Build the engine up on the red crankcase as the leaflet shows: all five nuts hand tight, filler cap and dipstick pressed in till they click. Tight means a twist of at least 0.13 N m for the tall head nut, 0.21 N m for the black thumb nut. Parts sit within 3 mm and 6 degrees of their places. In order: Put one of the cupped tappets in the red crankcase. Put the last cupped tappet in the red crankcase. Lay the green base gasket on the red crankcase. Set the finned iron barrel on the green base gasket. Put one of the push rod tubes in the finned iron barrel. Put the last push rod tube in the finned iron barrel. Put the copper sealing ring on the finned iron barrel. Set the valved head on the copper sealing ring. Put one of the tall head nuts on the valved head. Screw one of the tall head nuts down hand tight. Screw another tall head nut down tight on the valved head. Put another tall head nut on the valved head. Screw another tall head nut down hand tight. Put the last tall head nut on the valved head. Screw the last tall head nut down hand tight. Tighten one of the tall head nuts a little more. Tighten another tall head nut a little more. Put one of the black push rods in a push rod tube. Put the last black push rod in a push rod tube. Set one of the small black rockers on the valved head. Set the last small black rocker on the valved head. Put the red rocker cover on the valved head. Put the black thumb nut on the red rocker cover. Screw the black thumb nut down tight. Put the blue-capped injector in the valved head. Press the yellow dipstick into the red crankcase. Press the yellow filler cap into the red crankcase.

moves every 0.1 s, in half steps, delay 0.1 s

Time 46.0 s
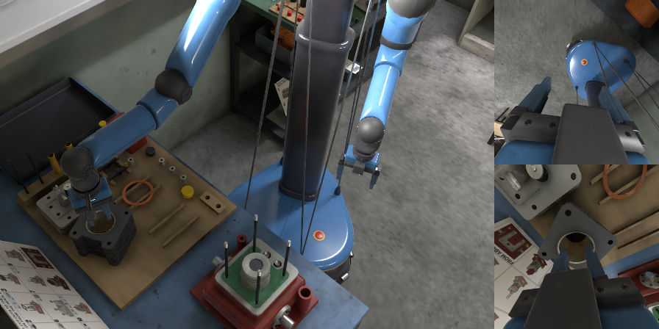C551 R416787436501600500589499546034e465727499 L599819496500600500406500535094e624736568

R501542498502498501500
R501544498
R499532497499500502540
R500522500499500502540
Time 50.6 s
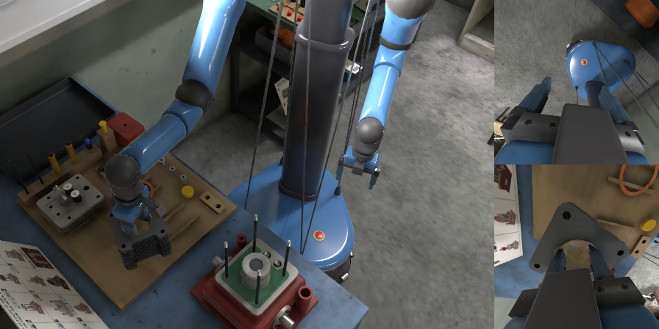C551 R446779424500600500529500596046e480732496 L599819495500600500406500535094e624736568

R547456484499468502540
R540460489499474502540
R531464493499482502540
R516468499499490502540
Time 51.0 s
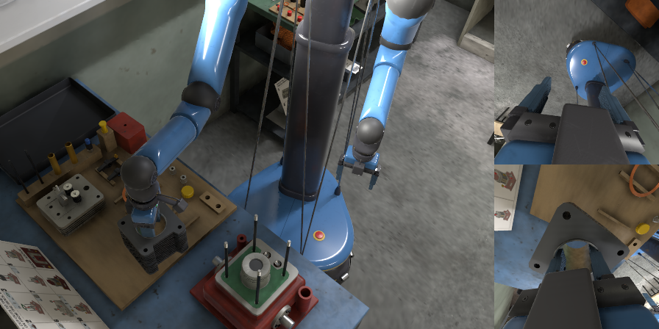C551 R456775420500600500503500600046e484732494 L599819495500600500406500535094e624736568

R506472501500498500540
R501474503500500500540
R501476503499500502540
R503474504499500502540
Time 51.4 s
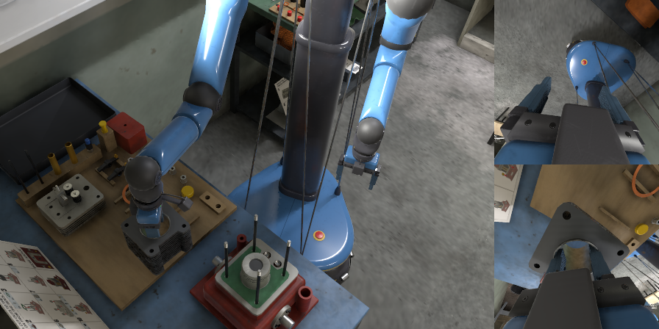C551 R457774420500600500500500600046e484731494 L599819495500600500406500535094e624736568

R504474505499502502540
R504472505499502502540
R503474504499500502540
R503474504499500502540
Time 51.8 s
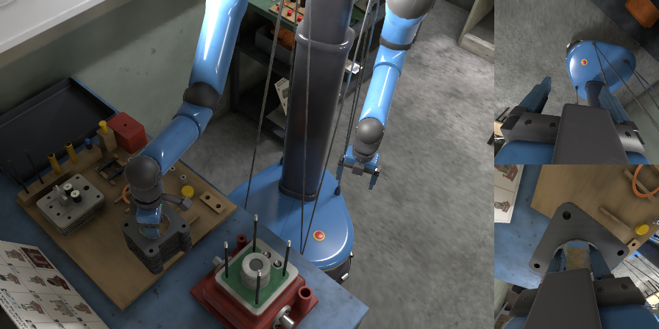C551 R457774420500600500501500600046e484732494 L599819495500600500406500535094e624736568

R503474504501500503540
R503474504501500503540
R504474502500500500540
R505474503500500500540
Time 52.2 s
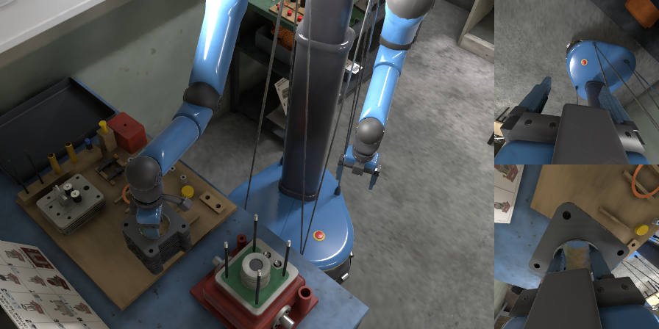C551 R457774420500600500500500600046e484731494 L599819495500600500406500535094e624736568

R504474505499500502540
R503474504499500502540
R503474504499500502540
R503472504499500502540
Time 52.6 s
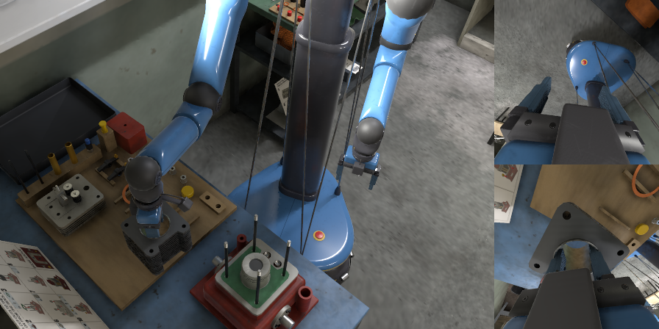C551 R457774420500600500500500600046e484731494 L599819495500600500406500535094e624736568

R503470504499500502540 L503496504
R503462504499500502540e498484495 L503488504e500488500
R504448502499500502540e498468495 L504474505e500472500
R504432502499500502540e499454493 L504460505e499460502
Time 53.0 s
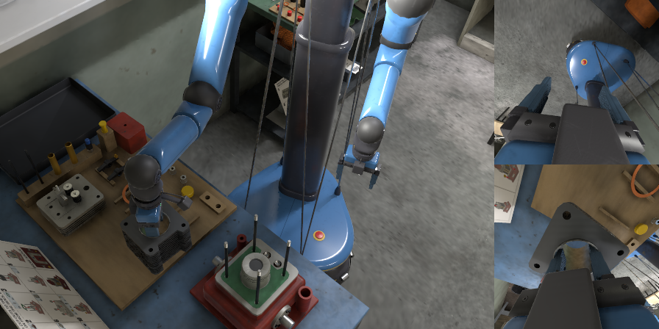C551 R457773420500600500500500600046e484731494 L599817495500600500406500535094e624735568

R504422505499500502540e497450492 L504448505e501456503
R504420505499500502540e497450492 L504446505e501456503
R504428505499500502540e499452493 L504454505e500458500
R504432505500500500540e498452495 L503458504e500458500
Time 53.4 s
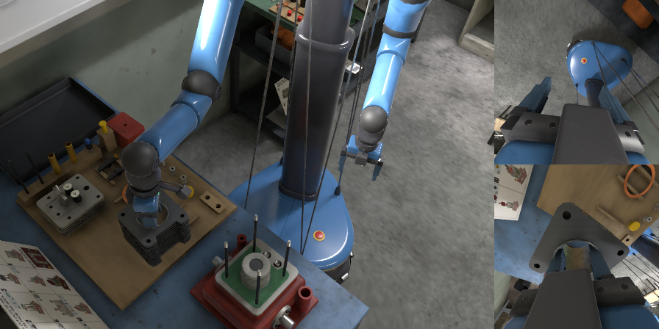C551 R457761420500600500501500600046e484721494 L599806495500600500406500535094e624725568

R503434504500500500540e498452495 L503458504e501458498
R503432504499500502540e498452495 L503458504e500458500
R503430504501500503540e499452493 L504456505e500458500
R504434505501500503540e499454493 L503458506e500458500
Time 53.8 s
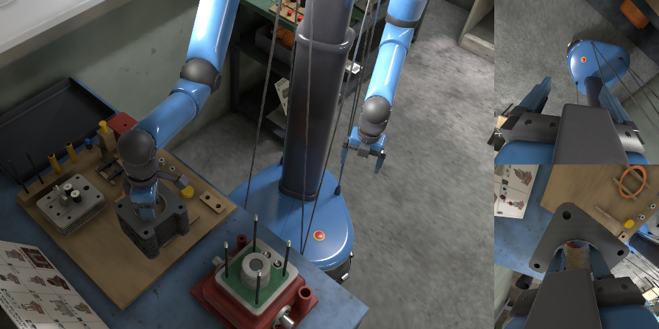C551 R457752420500600500501500600046e484712494 L599797495500600500406500535094e624716568

R504440505499500502540e500456496 L503466506e501460498
R504454505499500502540e499464497 L504478505e499468497
R504468505499500502540
R504476505500500500540
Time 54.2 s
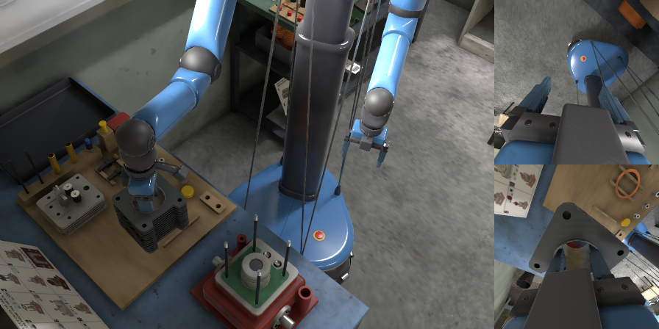C551 R457746420500600500501500600046e484704494 L599791495500600500406500535094e624708568

R503474504500500500540
R501470503499500502540
R504472505499500502540
R506474505499500502540
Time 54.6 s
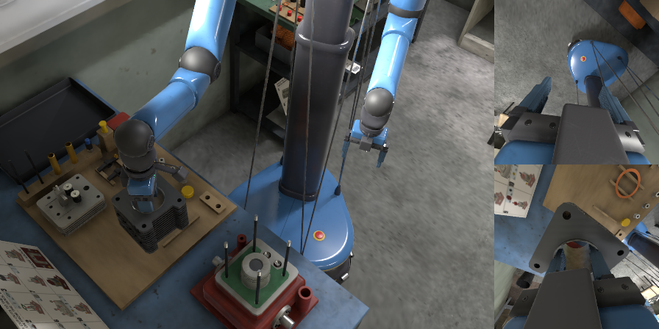C551 R457746420500600500501500600046e484704494 L599791495500600500406500535094e624708568

R506474505499498502540
R503472504499500502540
R504472502501500503540
R503474504501500503540
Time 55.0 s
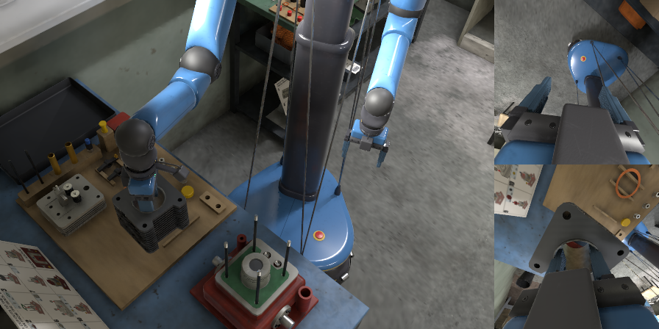C551 R457746420500600500500500600046e484704494 L599791495500600500406500535094e624708568

R504474505500500500540
R504474505500500500540
R504472505499500502540
R504472505499500502540
